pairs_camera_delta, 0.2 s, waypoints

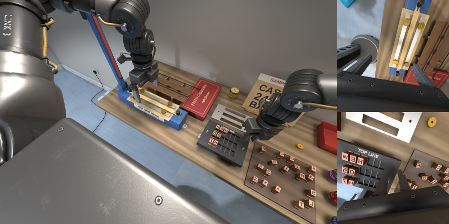R 336 111 573, 0 60 80, 100 -1 1, 27. L -88 -88 583, 0 60 80, 53 -67 51, 110. Base. Camera 621, 0 -60 -80

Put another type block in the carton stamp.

R: position x=+20 y=+14 z=-5 rotation rx=+0.0 ry=+11.3 rz=+14.0 | L: position x=+0 y=+0 z=+0 | base forward=+0 left=+0 turn_left=+0.0
